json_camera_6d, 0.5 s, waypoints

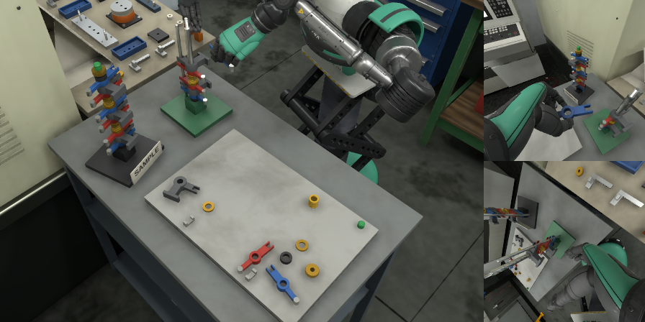R -133 -449 1443, 51 76 -41, -41 63 65, 96, tips 15 -12 123, 21 106 124, 4 106 125, -13 107 122, -28 104 102. L -45 -261 1169, -28 27 92, 78 -49 38, 14, tips 15 -28 124, 15 -67 125, 7 -45 63, -10 -43 56, -22 -42 51. Base. Camera 1079, -1 -63 -77
{"right": {"position": [-0.133, -0.449, 1.443], "rotation": [-0.751, 0.168, -0.638, -0.414, 0.634, 0.654], "gripper": 0.096, "thumb": [0.015, -0.012, 0.123], "index": [0.021, 0.106, 0.124], "middle": [0.004, 0.106, 0.125], "ring": [-0.013, 0.107, 0.122], "little": [-0.028, 0.104, 0.102]}, "left": {"position": [-0.045, -0.261, 1.169], "rotation": [-0.556, -0.828, 0.077, 0.783, -0.490, 0.384], "gripper": 0.014, "thumb": [0.015, -0.028, 0.124], "index": [0.015, -0.067, 0.125], "middle": [0.007, -0.045, 0.063], "ring": [-0.010, -0.043, 0.056], "little": [-0.022, -0.042, 0.051]}, "base": [0.000, 0.000, 0.000]}

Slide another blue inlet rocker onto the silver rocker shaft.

{"right": {"position": [-0.133, -0.449, 1.444], "rotation": [-0.751, 0.168, -0.638, -0.414, 0.634, 0.653], "gripper": 0.096, "thumb": [0.015, -0.012, 0.123], "index": [0.021, 0.106, 0.124], "middle": [0.004, 0.106, 0.125], "ring": [-0.013, 0.107, 0.122], "little": [-0.028, 0.104, 0.102]}, "left": {"position": [-0.110, -0.347, 1.189], "rotation": [-0.713, -0.700, -0.030, 0.595, -0.627, 0.503], "gripper": 0.000, "thumb": [0.016, -0.040, 0.121], "index": [0.017, -0.055, 0.122], "middle": [0.007, -0.044, 0.063], "ring": [-0.010, -0.044, 0.056], "little": [-0.021, -0.041, 0.052]}, "base": [0.000, 0.000, -0.001]}
